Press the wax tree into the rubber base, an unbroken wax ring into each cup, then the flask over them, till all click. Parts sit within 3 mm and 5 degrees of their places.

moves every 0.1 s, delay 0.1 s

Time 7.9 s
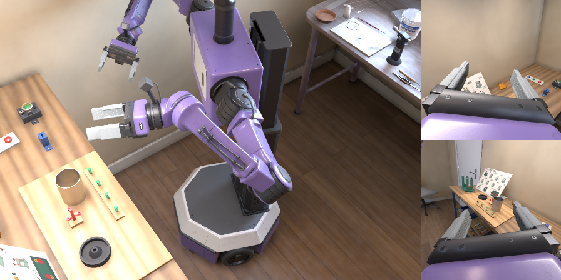C550 R421770544487507401407465510094e452757679 L431705431401507487490537592094e542763430

hold
B495500500
B484500500
B473500500
B471500500
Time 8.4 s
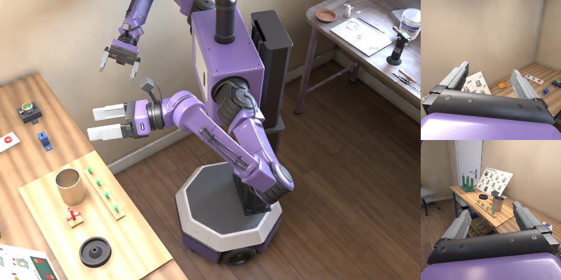C550 R425771545487507401407466510094e457757680 L434706432401508487491537592094e547763431

B482500500
hold
hold
hold
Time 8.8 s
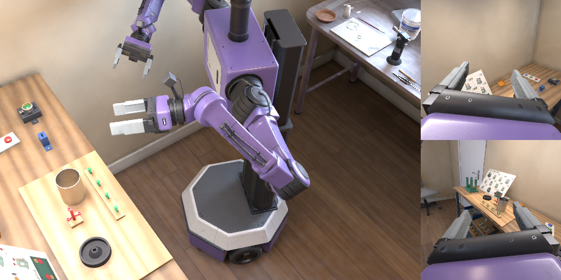C550 R431770547486507401407465510094e462757681 L441705433401507487490537592094e551763432

hold
hold
hold
hold
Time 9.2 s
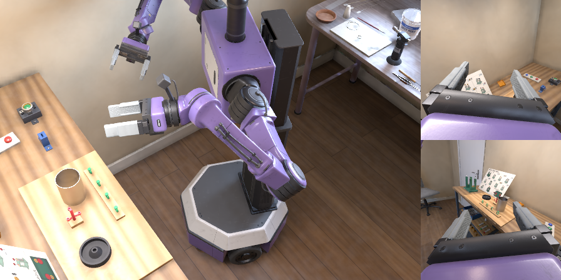C550 R432770547487507401407465510094e461757681 L441705433401507487490537592094e551763432

hold
L494509500502498498500
L492519501504495497500
L484536502508491494500
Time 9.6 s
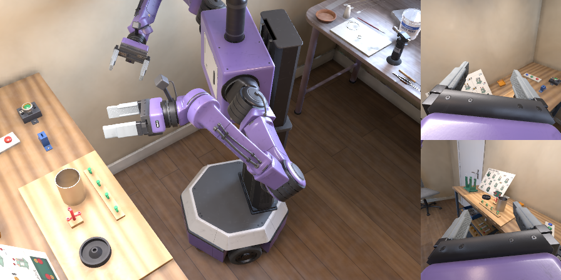C550 R431770547487507401407465510094e461757681 L439707433402509485489536593094e551763432

L477549502510488492493
L471559503512485489500
L470563503513484489490
L470564504514484488500
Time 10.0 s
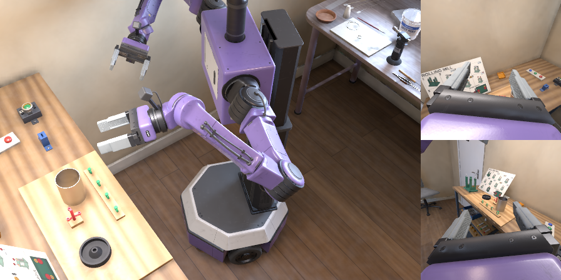C550 R431770546487507401407465510094e461757681 L430726434407522472477525594077e548762431

L471565504514484489490
L471565504514484489500
L471566504514484489490
L471565504514484488500
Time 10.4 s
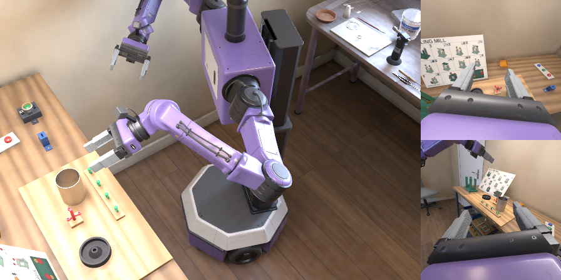C550 R431770547487507401407465510094e461757681 L420749435418540460462513592057e537759429

L471565504514484488491
L472564504513483488500e453499501
L472565504513484488500e451504504
L473565504513484488500e451505507
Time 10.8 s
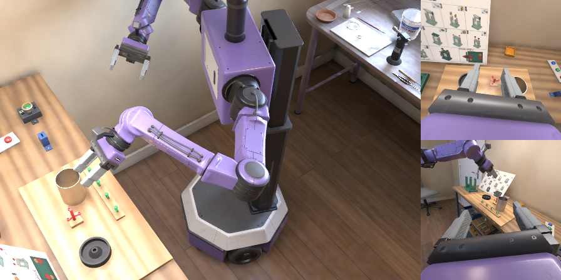C550 R431770547487507401407465510094e461757681 L410772436433558453445505584048e521759429

L473565504514484489500
L474563503512486491500
L476559502510489493500
L482547498505494495500
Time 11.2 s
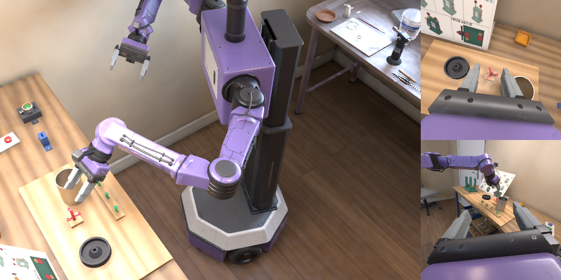C550 R431770547486507401407465510094e461757681 L400794437450572453432500573048e506761433

L488533496
L494517496
hold
L500500499500500501500
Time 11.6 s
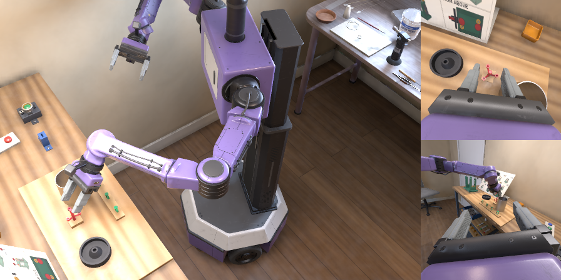C550 R431770546487507401407465510094e461757681 L397803436452574453430501572048e502763434

hold
hold
L498506499501500500476
L496513497
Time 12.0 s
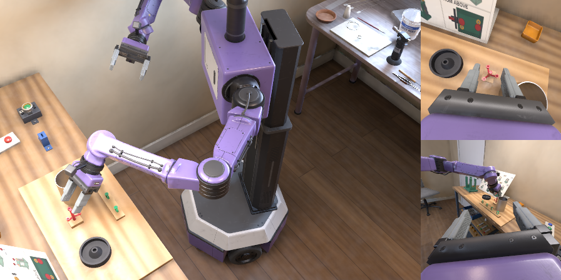C550 R431770547487507401407465510094e461757681 L397803436452574453430500571046e503763434

L495518496
L495517496
L497512497
hold
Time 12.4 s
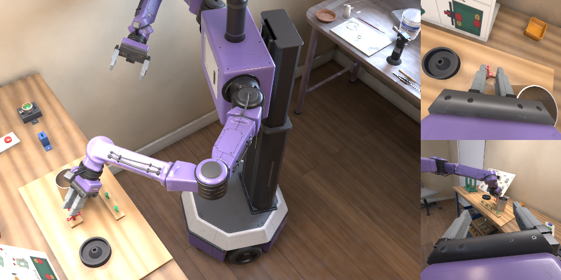C550 R431770546487507401407465510094e461757681 L395809434452575453430500571024e501765434

hold
L500499500500500500482
hold
hold
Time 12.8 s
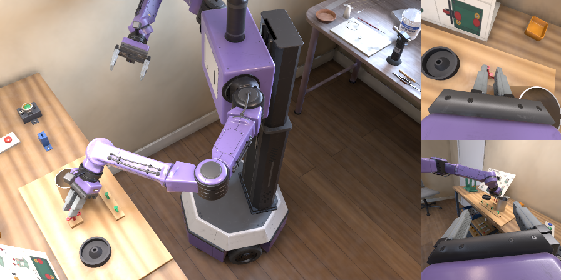C550 R431770547487507401407465510094e461757681 L395809434452575453430500571008e501765434

hold
hold
L500500500500500500497
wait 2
L500492500
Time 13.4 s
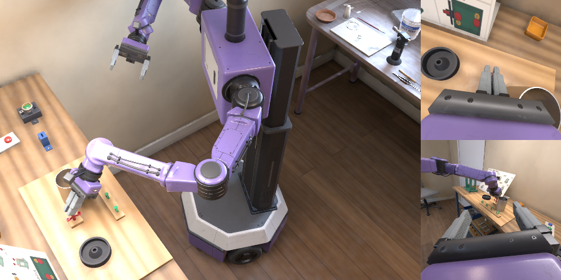C550 R431770547487507401407465510094e461757681 L395809434452575453430500571007e501765434

L500483500500501500500
L502469498500503501500
L504461495500507501500
L512458484500512500500
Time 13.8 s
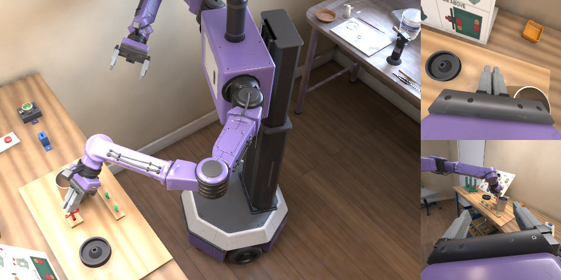C550 R431770547487507401407465510094e461757681 L396801434450574455432499574007e503763434

L519461473500516500500
L527472462500519500500
L531484457500520500500
L534499454500521500504
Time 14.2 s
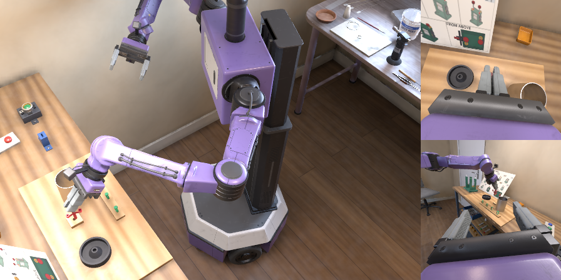C550 R431770547487507401407465510094e461757681 L404790423442574466449500586008e518761430

L533510456500520500500
L527523464500518500500
L519531474500514500500
L510532486
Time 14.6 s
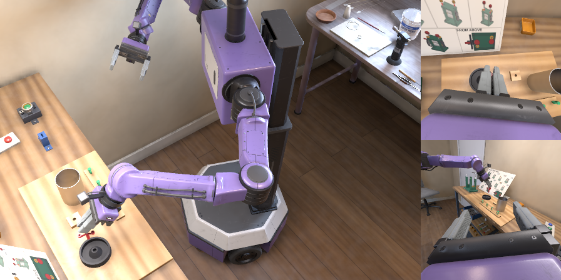C550 R431770546487507401407465510094e461757681 L414796409436574480470500595008e532762429

L504525494500504500500
L501515499
hold
hold
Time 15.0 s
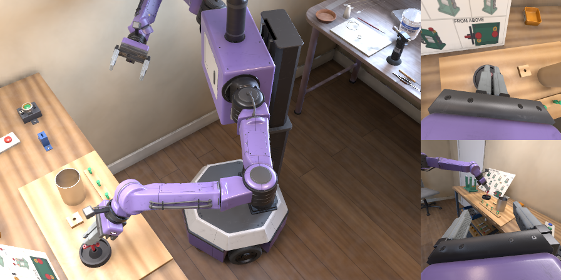C550 R431770547487507401407465510094e461757681 L415802408435574482473500596008e533763429

hold
L501502501
L501504502
L501507501
L500510501
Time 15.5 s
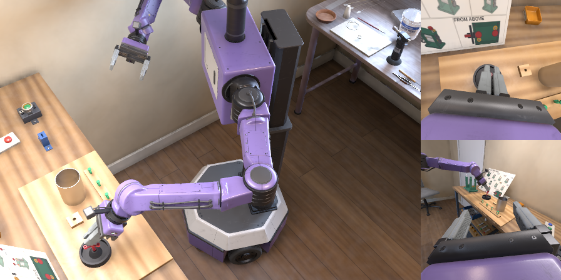C550 R431770547487507401407465510094e461757681 L415803408436574482473499596008e534763429

L500512500
L499513500
L499511499
L499513499
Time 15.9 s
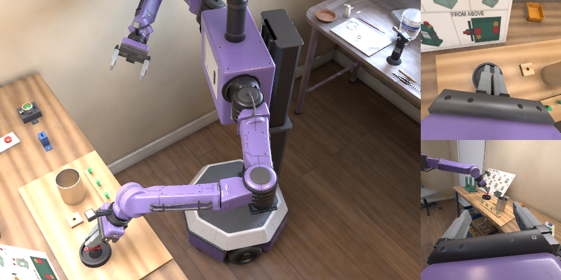C550 R431770547487507401407465510094e461757681 L415806408435574482473500596008e533763429

L498518498
L497521498
L497522497
L498522498
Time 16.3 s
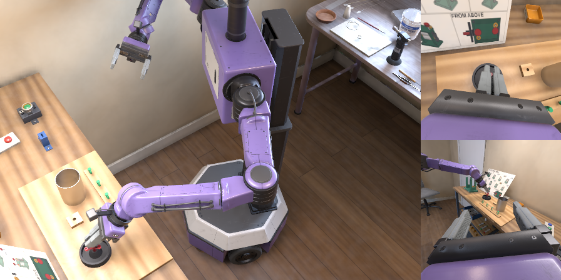C550 R432770548487506401407465510094e461757681 L415807408433572481473500596008e534764429

L498517498
L499512499
L500507499
L500502499
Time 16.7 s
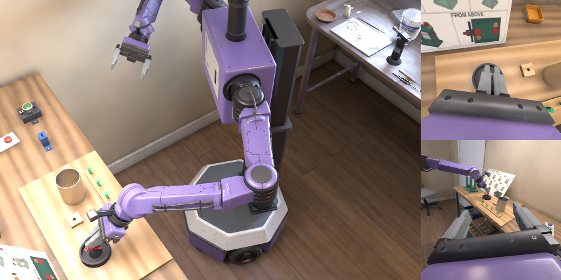C550 R431770547487507401407465510094e461757681 L415807408434573481473500596008e534764429

L500498500
L500494500
L501493501
hold
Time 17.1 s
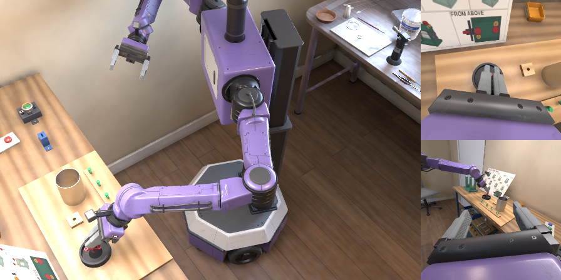C550 R431770546487507401407465510094e461757681 L415806408436574482473499596008e533763429

L501497501
hold
hold
hold
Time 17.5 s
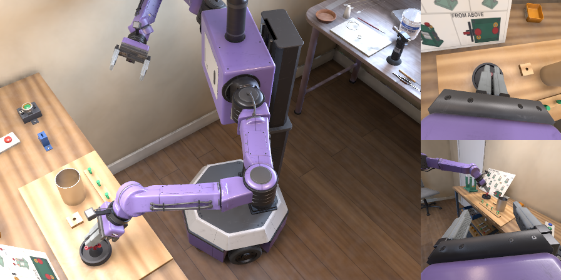C550 R431770547487507401407465510094e461757681 L415805408436574482473499596008e534763429

hold
hold
L500503500
L500507500500500500518
L500507500
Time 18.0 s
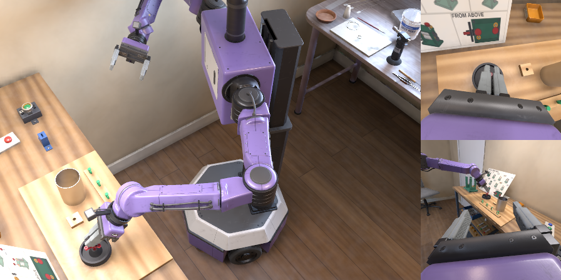C550 R431770547487507401407465510094e461757681 L415806408436574482473500596020e533763429

hold
hold
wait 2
L506494501
L512487505500499500500
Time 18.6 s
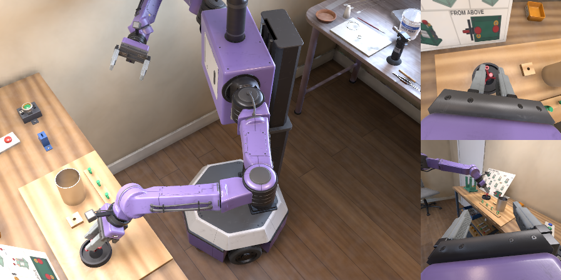C550 R431770547487507401407465510094e461757681 L415807408436574482473499596026e534763429

L520480514500496500500
L524478527500492499508
L523484542500488499500
L519493553500485498506
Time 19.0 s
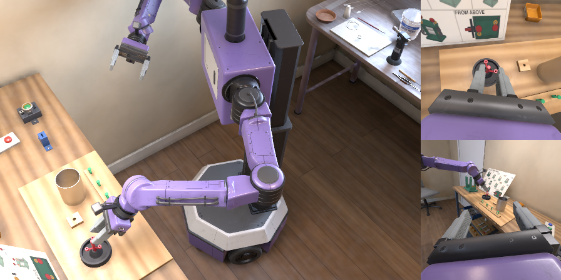C550 R431770546487507401407465510094e461757681 L422801414437575479468500595034e541763429

L514504559501483498500
L510512559501483498500
L506520552501485498500
L504525541501488499500
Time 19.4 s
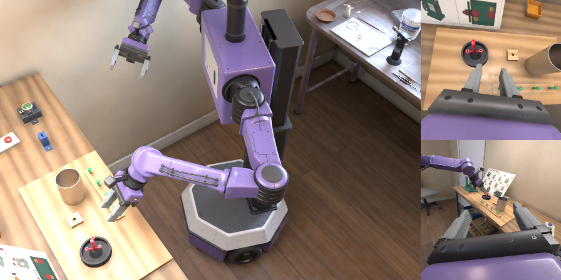C550 R431770547487507401407465510094e461757681 L426801431443576469452500588040e539763429

L502527525
L501523512
L501516503
hold
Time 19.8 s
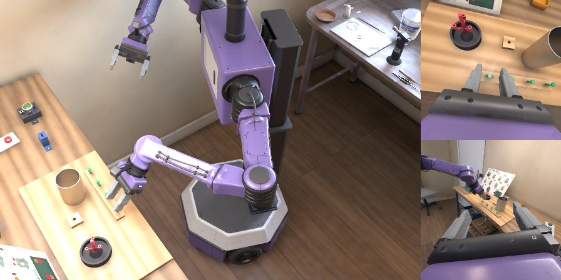C550 R431770547487507401407465510094e461757681 L427811442447577463443499582040e533764429

hold
hold
L500507501500499499492
L501515502
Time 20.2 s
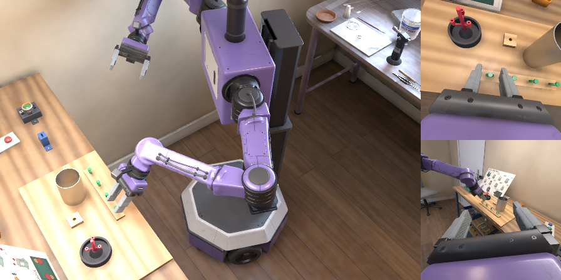C550 R431770547487507401407465510094e461757681 L427812442447577464443499582037e533764429

L501521502
L501520501500499500500
L501513501
hold
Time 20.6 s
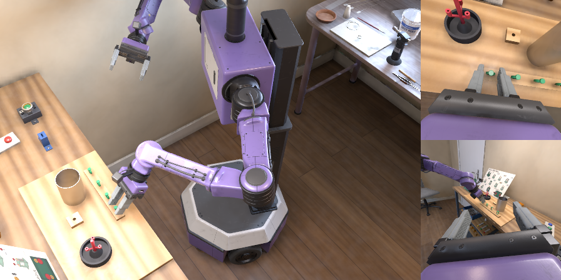C550 R431770547487507401407465510094e461757681 L428818443448577463442500581032e532765429

L500501500
L500500500500500500483
hold
hold
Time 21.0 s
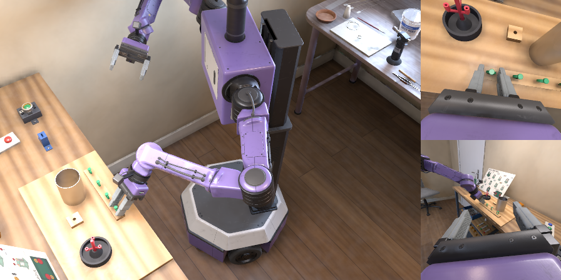C550 R431770547487507401407465510094e461757681 L428819443448577463441500581021e532765429

hold
L500500500500500500493
L500500500500500500504
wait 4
L500492500
L499483499
L496469492
L492461482499500500500
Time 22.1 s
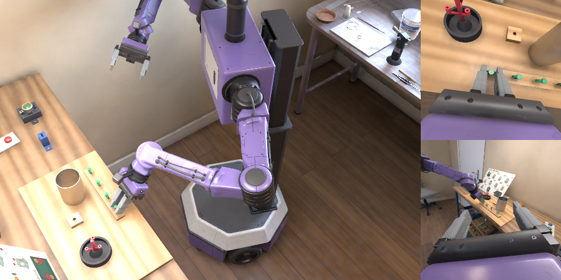C550 R431770546487507401407465510094e461757681 L427816442448577463441500581021e532764429

L487459468
L483462458
L480468450499499499500
L478473446
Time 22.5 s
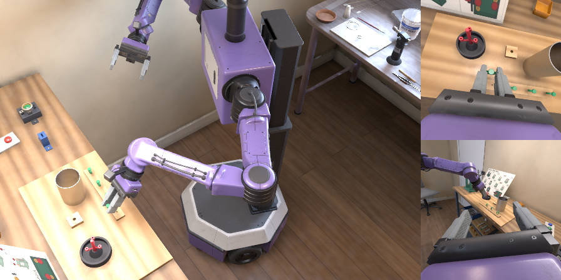C550 R431770547487507401407465510094e461757681 L423802431449577462441501581021e531762429

L477481444498499500500
L477490445
L481503454
L485515465
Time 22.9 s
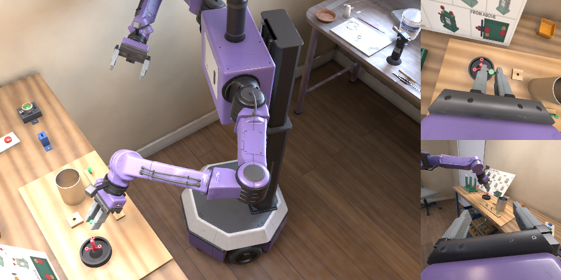C550 R431770547487507401407465510094e461757681 L415796412449577461441502581021e526761429

L492522480499500500500
L497522491
L500515499
hold
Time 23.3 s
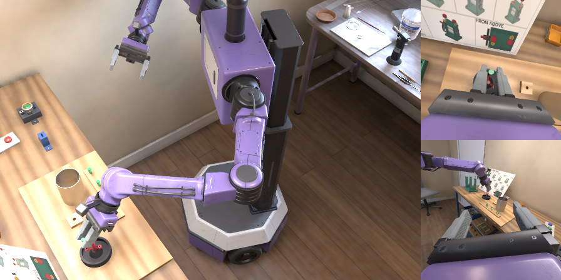C550 R431770546487507401407465510094e461757681 L412803405449577460441503580021e524762429

hold
hold
L501501499
L501501498
L501503498
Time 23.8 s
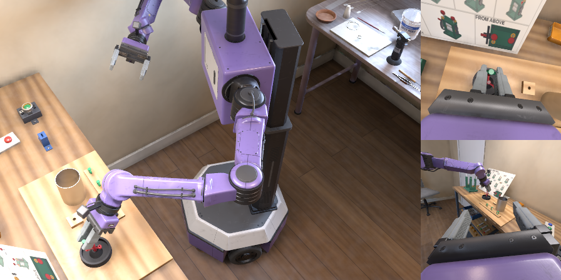C550 R431770547487507401407465510094e461757681 L412804405449576460441503580021e524762429

L500505499
L500508500
L500510500
L500511500
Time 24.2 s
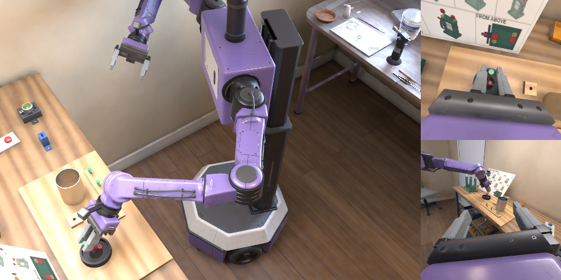C550 R431770547487507401407465510094e461757681 L412806405449577460441503580021e524762429

L499511499
L499512499
hold
L499508500
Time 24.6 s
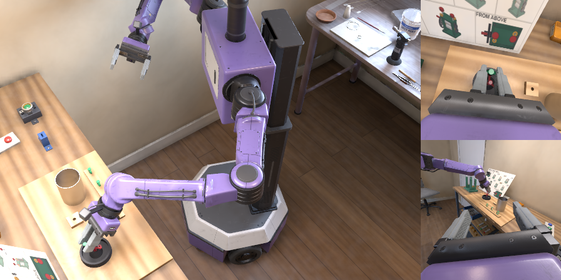C550 R431770547487507401407465510094e461757681 L412807405448575459441503580021e524763429

L500504500
L500500500
L500496500
hold
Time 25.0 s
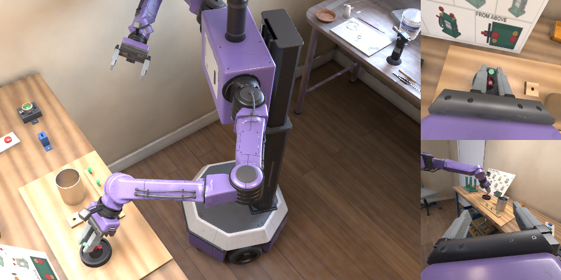C550 R431770547487507401407465510094e461757681 L412807405449576460441503580021e524763429

L500495501
L501497501
hold
hold
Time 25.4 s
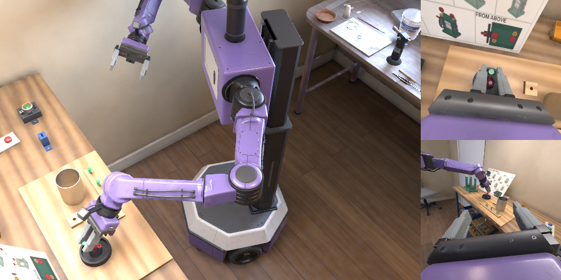C550 R431770547487507401407465510094e461757681 L412806405449577460441503580021e524762429

hold
L500503500
L500506500500500500510
L500506500
hold
